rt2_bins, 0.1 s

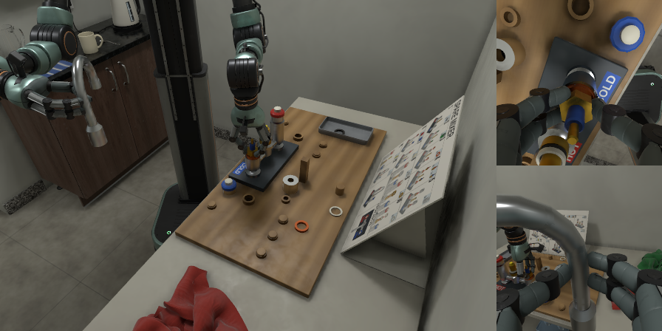R 605 -32 367, 14 97 -17, 99 -15 0, 13, tips 0 -15 144, 12 15 145, -12 14 145. L 436 306 119, -2 6 -100, -15 -99 -6, 19, tips 0 18 144, 12 -16 145, -12 -20 146. Base. Camera 1230 348 717, -77 -5 -64, -4 100 -3

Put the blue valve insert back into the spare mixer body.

0 128 128 128 128 128 128 255 128 128 128 128 128 128 128 128 128 128 128 128 128 128 83 247 128 128 128 128 128 128 128 128 128 128 128 128
